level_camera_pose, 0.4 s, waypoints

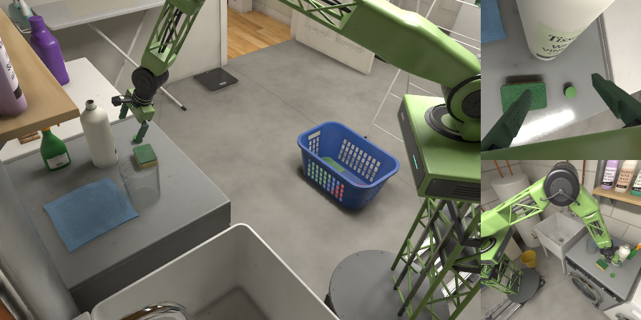R -366 827 1090, -43 90 10, -57 -35 74, 104. Base. Camera 935, 1 66 75, 100 -2 0
R408707523457590510443465574104 B500500500

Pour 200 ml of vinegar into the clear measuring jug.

R408705521453588511450463578104
